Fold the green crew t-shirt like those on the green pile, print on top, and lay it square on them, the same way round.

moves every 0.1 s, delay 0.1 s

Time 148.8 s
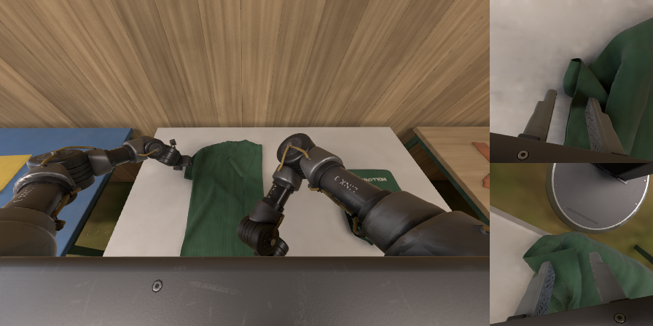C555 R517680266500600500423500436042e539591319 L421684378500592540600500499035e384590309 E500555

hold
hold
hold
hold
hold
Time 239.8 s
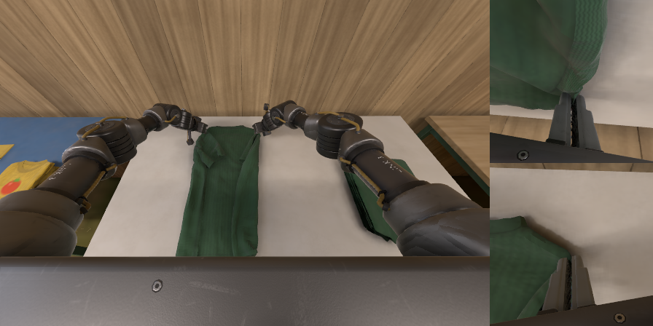C555 R520658417480581555594500534004e562578328 L445659419521581555406500535004e410580326 E500555

R501500501500501500500
hold
hold
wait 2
L500499501
hold
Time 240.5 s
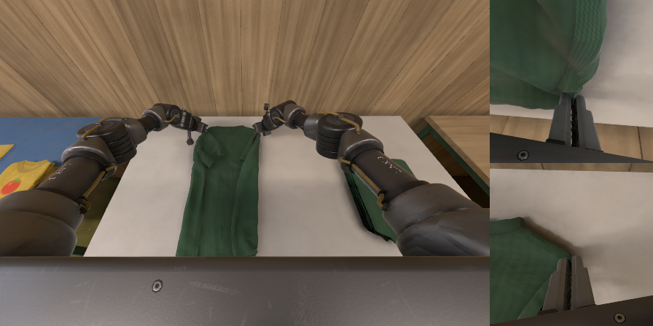C555 R520659417480581555594500533004e561578328 L445658419521581555406500535004e410580326 E500555

hold
L500500500
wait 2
R501504500499500499500 L499504500499499501500
R502508500 L498508500498499501500
R501507499 L498507500
R501504499499500500500
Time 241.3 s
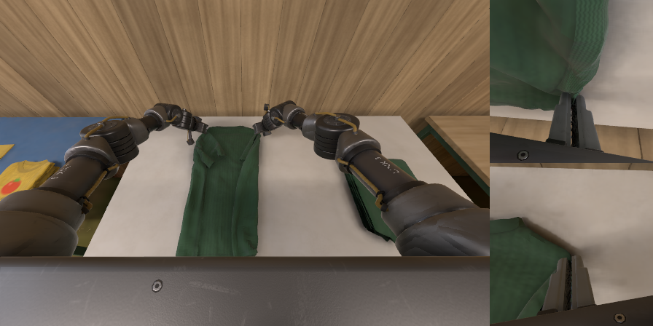C555 R521660417481582554594500533004e559579328 L445660419520582554406500534004e413581326 E500555

hold
hold
hold
R500501500500500500514 L500501500500500500514
hold
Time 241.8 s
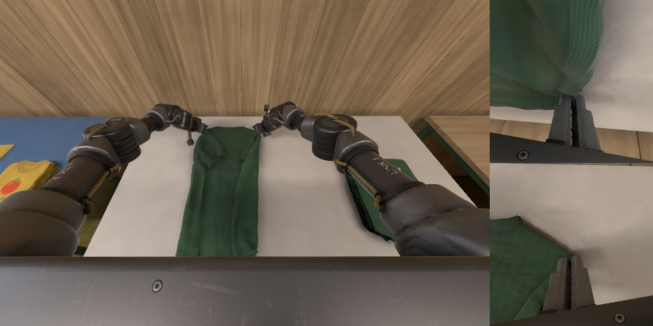C555 R521661417481582554594500533004e559579328 L444660419520582554406500534010e413581326 E500555

R500500500
hold
R500499500500500500518 L501499500500500500518
hold
hold
